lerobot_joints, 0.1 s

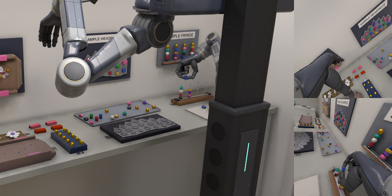R joints 30 34 -1 76 50 -115 -51, 456 -263 930, -28 30 -91, 64 76 6, 2, tips 18 34 106, 19 57 108, 7 45 64, -10 41 58, -22 41 52. L joints 91 69 -43 116 79 -104 10, 354 402 1149, 0 0 -100, -100 0 0, 96, tips 15 12 123, 21 -106 124, 4 -106 125, -13 -107 122, -28 -104 102. Torso joints 625. Base. Camera -941 947 1434, 77 -55 -31, -57 -82 6
{"right_j1.pos": 30.3, "right_j2.pos": 33.8, "right_j3.pos": -0.8, "right_j4.pos": 76.3, "right_j5.pos": 50.4, "right_j6.pos": -115.2, "right_j7.pos": -51.3, "right_grip.pos": 2, "right_thumb_x.pos": 17.9, "right_thumb_y.pos": 33.7, "right_thumb_z.pos": 106.2, "right_index_x.pos": 19.1, "right_index_y.pos": 57.0, "right_index_z.pos": 108.3, "right_middle_x.pos": 6.8, "right_middle_y.pos": 44.7, "right_middle_z.pos": 64.2, "right_ring_x.pos": -9.6, "right_ring_y.pos": 41.4, "right_ring_z.pos": 57.8, "right_little_x.pos": -21.6, "right_little_y.pos": 41.2, "right_little_z.pos": 52.4, "left_j1.pos": 91.3, "left_j2.pos": 69.2, "left_j3.pos": -42.9, "left_j4.pos": 116.1, "left_j5.pos": 79.4, "left_j6.pos": -104.3, "left_j7.pos": 9.9, "left_grip.pos": 100, "left_thumb_x.pos": 15.0, "left_thumb_y.pos": 12.0, "left_thumb_z.pos": 123.1, "left_index_x.pos": 21.1, "left_index_y.pos": -105.6, "left_index_z.pos": 124.2, "left_middle_x.pos": 4.0, "left_middle_y.pos": -106.2, "left_middle_z.pos": 125.3, "left_ring_x.pos": -12.6, "left_ring_y.pos": -106.9, "left_ring_z.pos": 121.5, "left_little_x.pos": -28.2, "left_little_y.pos": -104.4, "left_little_z.pos": 102.2, "t1.pos": 625.0, "forward.pos": 0.0, "left.pos": 0.0, "turn_left.pos": 0.0}

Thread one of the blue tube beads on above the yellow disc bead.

{"right_j1.pos": 39.5, "right_j2.pos": 37.8, "right_j3.pos": -12.8, "right_j4.pos": 70.2, "right_j5.pos": 57.0, "right_j6.pos": -115.0, "right_j7.pos": -55.5, "right_grip.pos": 0, "right_thumb_x.pos": 18.0, "right_thumb_y.pos": 35.7, "right_thumb_z.pos": 104.9, "right_index_x.pos": 19.4, "right_index_y.pos": 53.0, "right_index_z.pos": 106.0, "right_middle_x.pos": 6.8, "right_middle_y.pos": 44.8, "right_middle_z.pos": 64.3, "right_ring_x.pos": -9.7, "right_ring_y.pos": 41.6, "right_ring_z.pos": 57.7, "right_little_x.pos": -21.0, "right_little_y.pos": 40.4, "right_little_z.pos": 52.9, "left_j1.pos": 91.3, "left_j2.pos": 69.2, "left_j3.pos": -43.0, "left_j4.pos": 116.1, "left_j5.pos": 79.3, "left_j6.pos": -104.2, "left_j7.pos": 9.8, "left_grip.pos": 100, "left_thumb_x.pos": 15.0, "left_thumb_y.pos": 12.0, "left_thumb_z.pos": 123.1, "left_index_x.pos": 21.1, "left_index_y.pos": -105.6, "left_index_z.pos": 124.2, "left_middle_x.pos": 4.0, "left_middle_y.pos": -106.2, "left_middle_z.pos": 125.3, "left_ring_x.pos": -12.6, "left_ring_y.pos": -106.9, "left_ring_z.pos": 121.5, "left_little_x.pos": -28.2, "left_little_y.pos": -104.4, "left_little_z.pos": 102.2, "t1.pos": 625.4, "forward.pos": 0.0, "left.pos": 0.0, "turn_left.pos": 0.0}
